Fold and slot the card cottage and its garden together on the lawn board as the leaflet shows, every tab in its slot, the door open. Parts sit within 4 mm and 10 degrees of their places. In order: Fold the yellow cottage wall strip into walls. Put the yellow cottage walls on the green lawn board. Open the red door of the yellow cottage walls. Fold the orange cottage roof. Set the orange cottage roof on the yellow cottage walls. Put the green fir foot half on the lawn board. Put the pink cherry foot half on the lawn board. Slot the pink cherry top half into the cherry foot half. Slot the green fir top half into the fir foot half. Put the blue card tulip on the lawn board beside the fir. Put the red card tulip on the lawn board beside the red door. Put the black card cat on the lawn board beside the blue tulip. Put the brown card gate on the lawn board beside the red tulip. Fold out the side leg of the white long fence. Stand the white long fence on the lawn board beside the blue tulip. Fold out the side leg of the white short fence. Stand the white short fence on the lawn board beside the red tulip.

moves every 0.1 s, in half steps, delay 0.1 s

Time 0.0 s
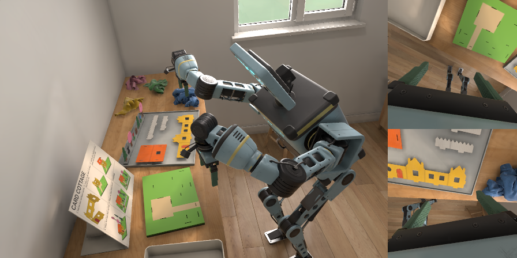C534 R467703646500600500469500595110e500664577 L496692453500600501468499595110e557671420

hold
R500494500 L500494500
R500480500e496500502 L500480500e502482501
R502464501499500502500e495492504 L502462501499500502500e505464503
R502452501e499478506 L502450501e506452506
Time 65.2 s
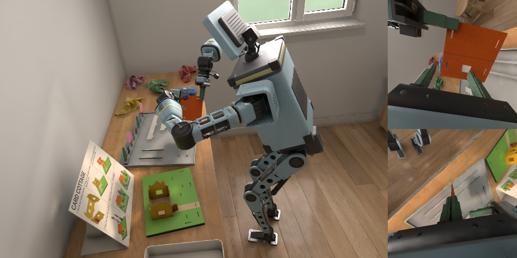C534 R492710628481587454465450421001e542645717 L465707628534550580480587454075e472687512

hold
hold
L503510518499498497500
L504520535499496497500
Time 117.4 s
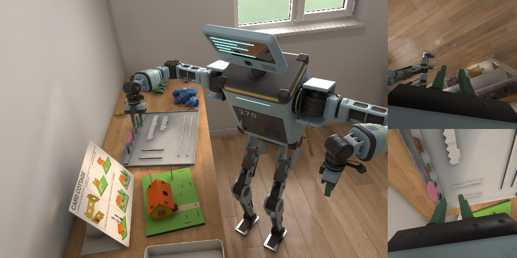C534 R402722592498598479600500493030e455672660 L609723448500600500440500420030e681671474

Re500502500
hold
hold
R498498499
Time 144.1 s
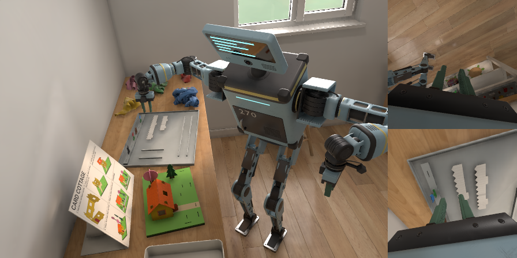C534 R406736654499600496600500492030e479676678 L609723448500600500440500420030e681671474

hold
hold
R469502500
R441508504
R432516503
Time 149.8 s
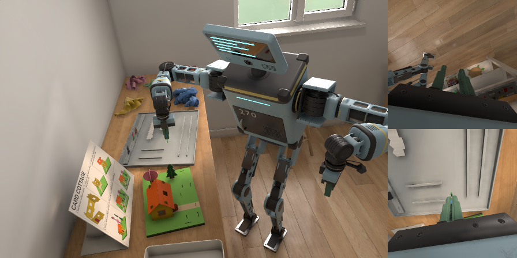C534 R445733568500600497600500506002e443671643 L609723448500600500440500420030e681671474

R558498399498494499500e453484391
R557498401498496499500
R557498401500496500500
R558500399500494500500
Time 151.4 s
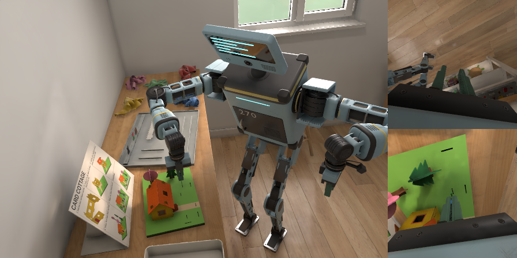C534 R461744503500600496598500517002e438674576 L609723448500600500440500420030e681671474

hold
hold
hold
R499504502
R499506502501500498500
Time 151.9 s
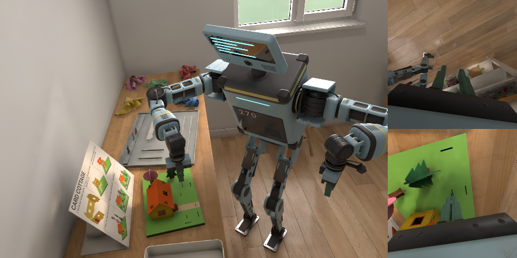C534 R461745503500600496598500518002e438674576 L609723448500600500440500420030e681671474

R501510503
R501512503
R501514503
R500514500
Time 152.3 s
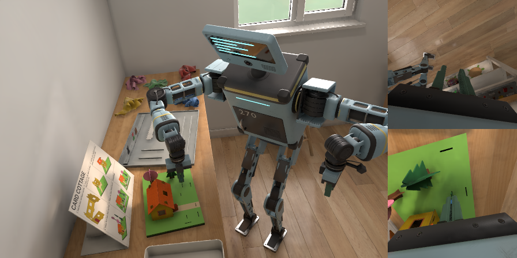C534 R461747503501600497598500518002e438675576 L609723448500600500440500420030e681671474

R500514500
R500514500
R500512500
R500506500
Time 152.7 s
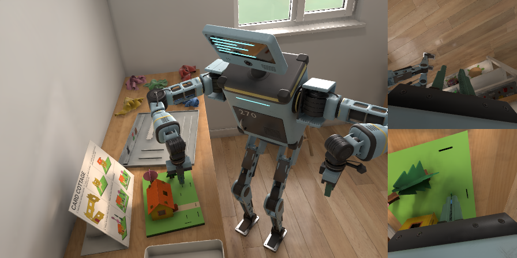C534 R462750503501600497598500518002e438676576 L609723448500600500440500420030e681671474

R500506500
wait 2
R500506500500500500514
R500506500500500500512
hold
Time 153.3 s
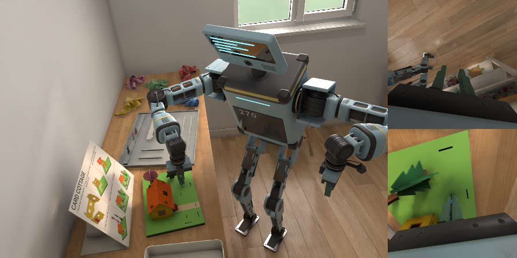C534 R462750504501600497598500518009e438676576 L609723448500600500440500420030e681671474

hold
R500482500
R500450500e498470503
R505428508500500500516
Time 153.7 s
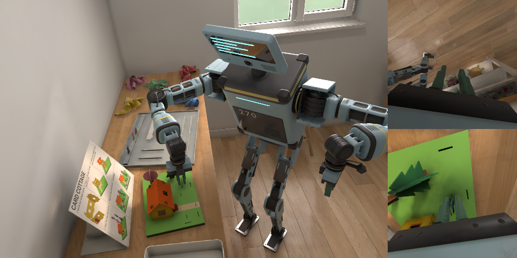C534 R462748504501600497598500518014e438674576 L609723448500600500440500420030e681671474

R513422525500502500500
R522442551498504499500
R530472580496506500500
R513494597496506500500
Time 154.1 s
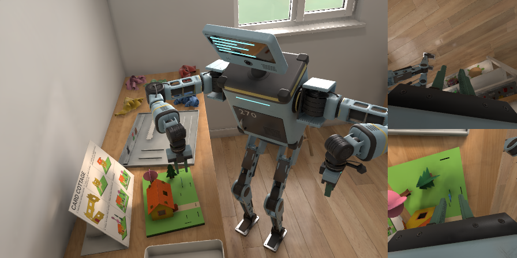C534 R465734511501600495599500516030e435668587 L609723448500600500440500420030e681671474

R478502600496506500500e487498608
R449504598496508500500e495498622
R433504597497508498500
R426502597497506498500
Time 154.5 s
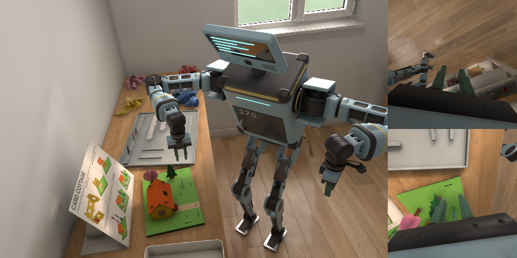C534 R461734530500600491599501511030e433668606 L609723448500600500440500420030e681671474

R424502596497506501500
R423504594497508501500
R425504595496508500500
R424502596496506500500
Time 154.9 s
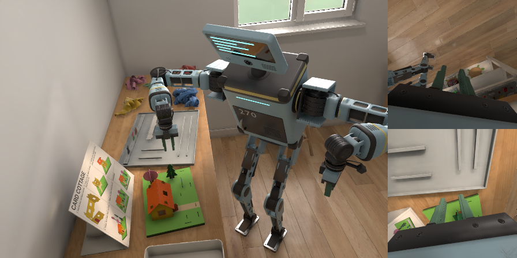C534 R445734551500599488600500505030e439670634 L609723448500600500440500420030e681671474

R422502595497506501500
R423502594497506501500
R425502595496508500500e549506566
R424502596494508501500e545508556
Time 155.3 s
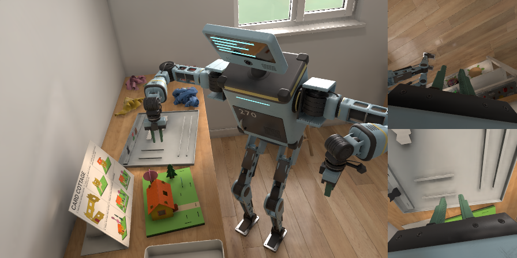C534 R428735573500599485600500501030e450671654 L609723448500600500440500420030e681671474

R425502595494506501500e540508546
R425502590496506500500e531504533
R430504586497506501500e521506523
R443502573497506501500
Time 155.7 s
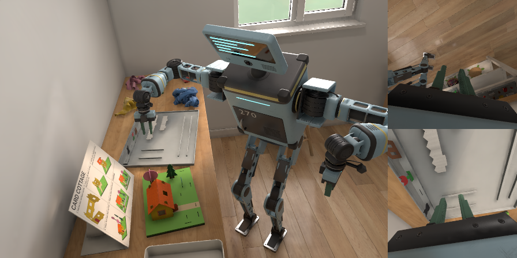C534 R409735596499598480600500495030e460673665 L609723448500600500440500420030e681671474

R461502551
R477500530499502502500
R489500510
hold
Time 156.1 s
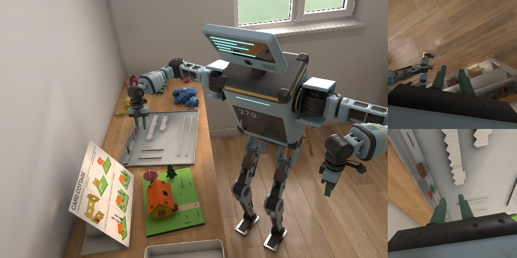C534 R402736606498598479600500492030e461673666 L609723448500600500440500420030e681671474

hold
hold
hold
R471504501
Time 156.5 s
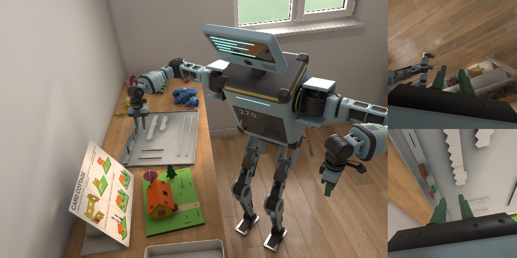C534 R402736606498598479600501492030e461673666 L609723448500600500440500420030e681671474

R442508502
R432516503503500499500
R441526504
R463540503
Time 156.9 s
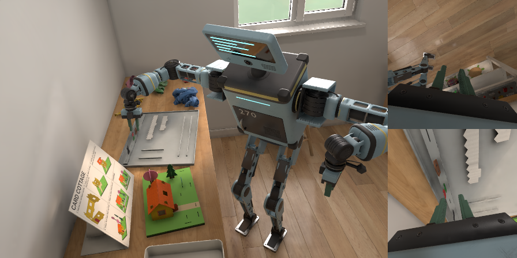C534 R390738606498598480600500492030e455672660 L609723448500600500440500420030e681671474

R485550502
R494548501
R499540502
R500522500
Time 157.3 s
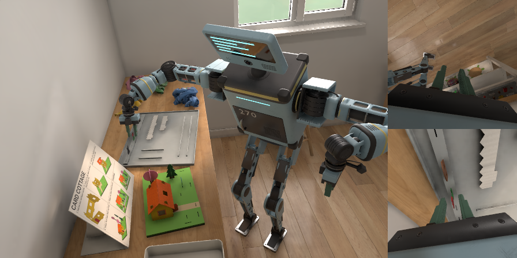C534 R387748607498598480600500492030e451672655 L609723448500600500440500420030e681671474

hold
hold
R502500501500500500470
R500500500
hold
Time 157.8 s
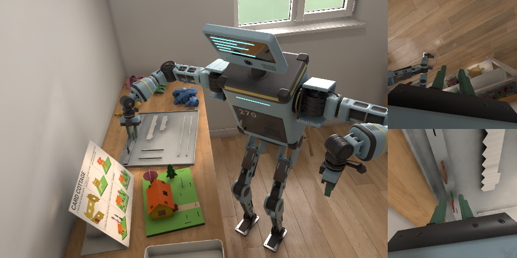C534 R387750607498598480600500492015e451673655 L609723448500600500440500420030e681671474

hold
hold
hold
hold
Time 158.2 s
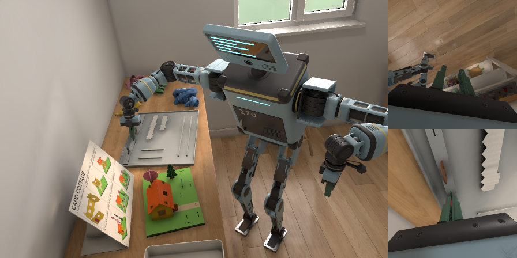C534 R387750606498598480600500492002e450673655 L609723448500600500440500420030e681671474

R500496500
R500492500
R500490500500498500500
R500492500500494500500
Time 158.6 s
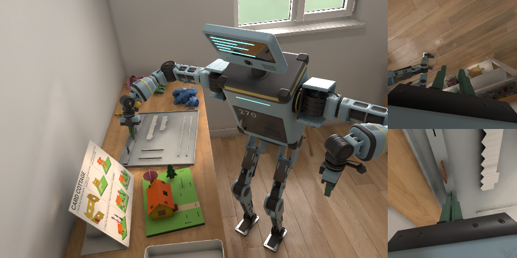C534 R387749607498598480600500493002e451672655 L609723448500600500440500420030e681671474

R498496499500498500500
R498498499500504500500
R500498500500508500500
hold
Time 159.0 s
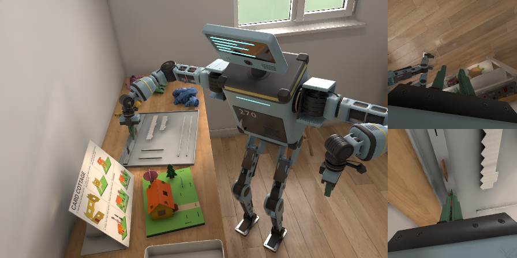C534 R387748606498598480600500492002e451672655 L609723448500600500440500420030e681671474

R500496500
R500490500500496500500
R500482500
R500476500
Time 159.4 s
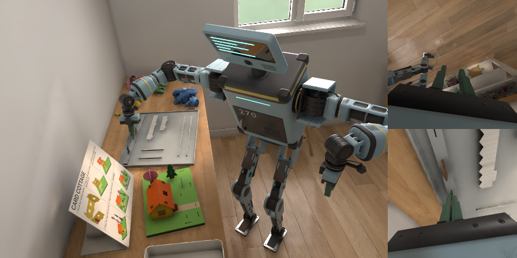C534 R387746606498598480600500492002e451672655 L609723448500600500440500420030e681671474

R500484500
hold
R500500500
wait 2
R515472498
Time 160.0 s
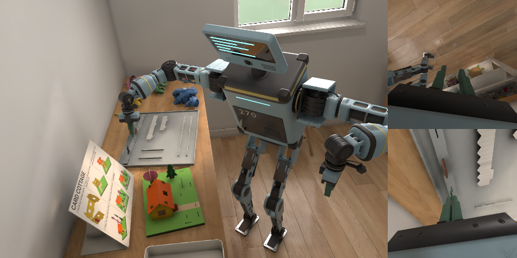C534 R387744606498598480600500492002e452672656 L609723448500600500440500420030e681671474

R530448490e520504524
R543446465500498500500e516504517
R549458436e502500501
R550470411500496500500e489496484
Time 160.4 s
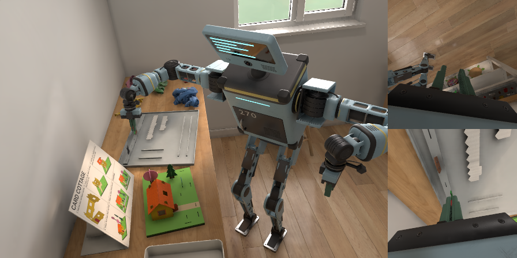C534 R394734601498598480600501493002e454672659 L609723448500600500440500420030e681671474

R552480401499494497500e477494472
R553482396498494499500e471496463
R553482396500496500500
R553482396500496500500
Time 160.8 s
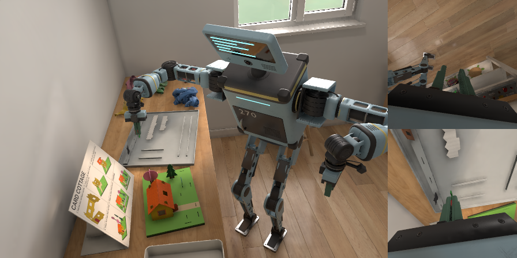C534 R404730582499598480600500496002e450671655 L609723448500600500440500420030e681671474

R553482396498494499500
R554484397498494499500
R553482396500494500500e463486427
R553482396500494500500e466482422
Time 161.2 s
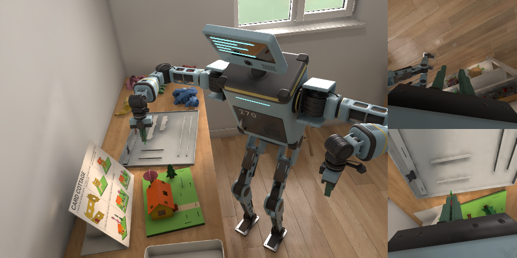C534 R415726559500598479600500500002e443670642 L609723448500600500440500420030e681671474

R553482396e469478417
R554484397500496500500e474484409
R553480396500494500500e479486409
R553484396498494499500e485486403
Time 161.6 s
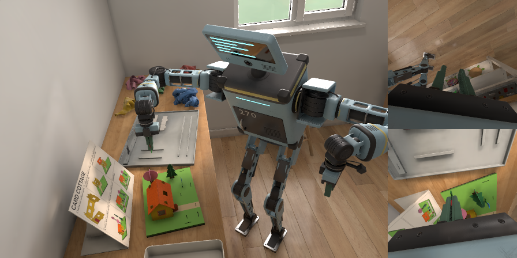C534 R429721533501598480600500504002e435665618 L609723448500600500440500420030e681670474

R552484398500494500500e491486400
R553480396499494502500e499480396
R553482396
R553482396498496499500
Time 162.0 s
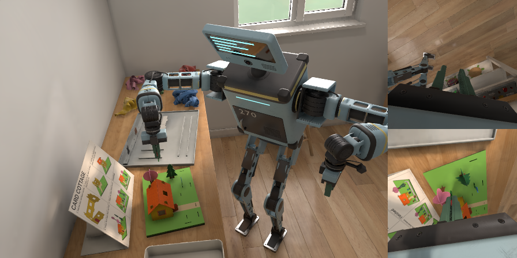C534 R438718514501598480600500508002e434662601 L609723448500600500440500420030e681671474

R553482396498494499500
R553490399500494500500
R551498402499494502500
R548512403
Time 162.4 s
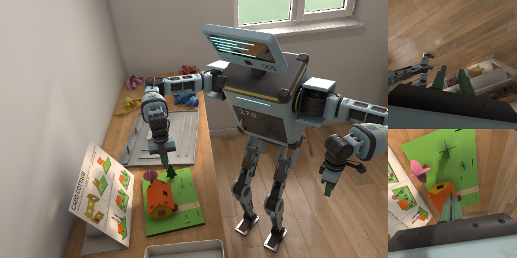C534 R452715488503598480599500513002e440661572 L609723448500600500440500420030e681671474

R546530406498496499500
R545548412498496499500e548520415
R541562419499496502500
R535566428499496502500
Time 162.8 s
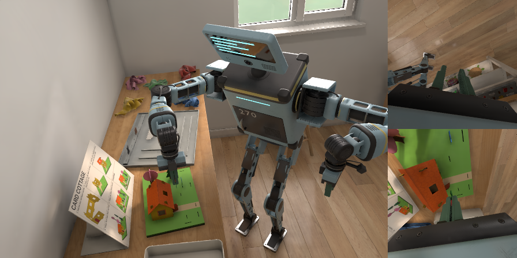C534 R462722468503598480599500516002e451665553 L609723448500600500440500420030e681671474

R529568442497496501500
R515566465
R505564484
R500556496
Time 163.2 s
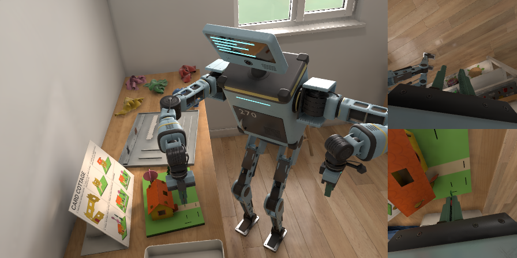C534 R467735458504598480598500518002e458672545 L609723448500600500440500420030e681671474

R498542499
R497524501
R499508502
hold
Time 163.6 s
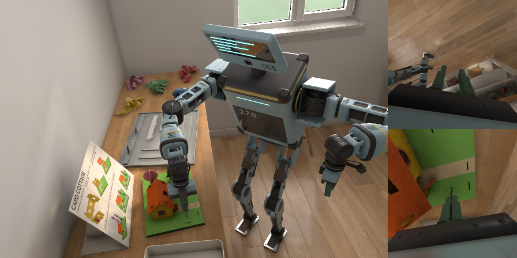C534 R467745457503598479598500518002e459677544 L609723448500600500440500420030e681671474

hold
hold
R500504500
R500508500
R502512501
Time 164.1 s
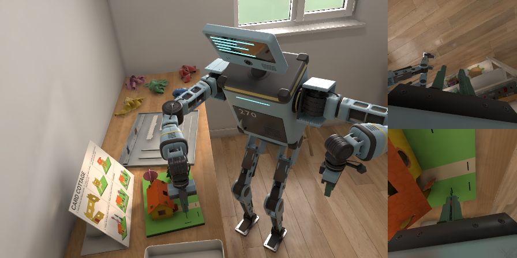C534 R467745457503598479598500518002e459678544 L609723448500600500440500420030e681671474

R501512498
R501514498
R500514500
R500514500
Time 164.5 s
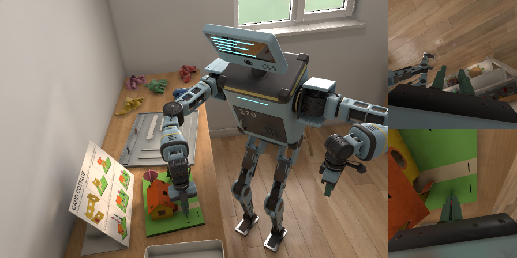C534 R467748457503598479598500518002e460679543 L609723448500600500440500420030e681671474

R500514500501500498500
R502512501
R500506500500500500500
R502504501
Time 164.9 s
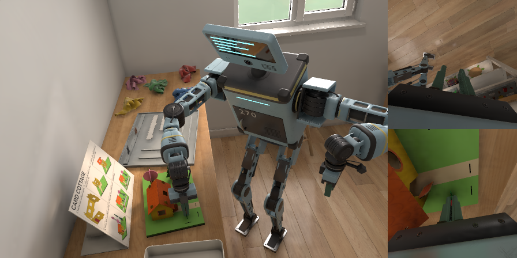C534 R467750457504598480598500518002e461680543 L609723448500600500440500420030e681671474

hold
hold
R500504500501500498514
R500504500500500500512
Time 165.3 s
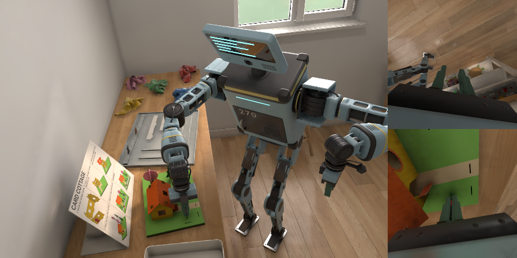C534 R467751457504598480598500518009e461680543 L609723448500600500440500420030e681671474

R500502500500500500500
hold
R500482500
R500454500
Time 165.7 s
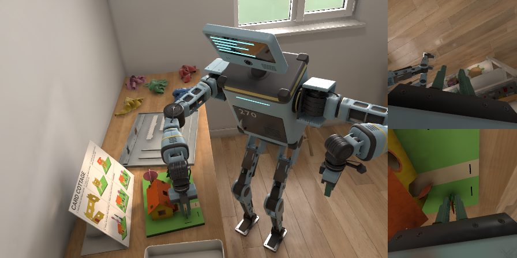C534 R467751457504598480598500518014e461681543 L609723448500600500440500420030e681671474

R497428508500500500516
R496418518500502500500
R487424544
R480442574500504500500
